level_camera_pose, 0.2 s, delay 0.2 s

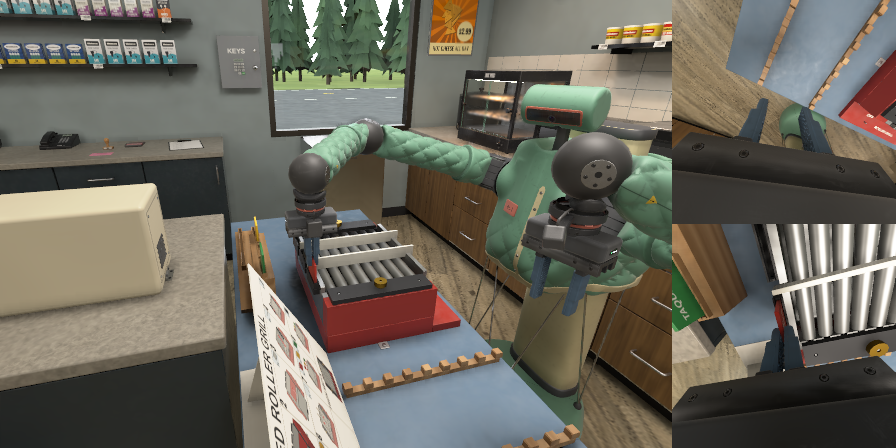R -56 421 759, 0 100 0, 96 0 27, 4. L 336 332 475, 0 100 0, -50 0 86, 42. Base. Camera 613, 0 40 92, 100 0 0
R486605440500600500596500527004 L584583369500600500450500586042 B500500500

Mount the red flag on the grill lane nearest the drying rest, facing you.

R486605440500600500596500527020
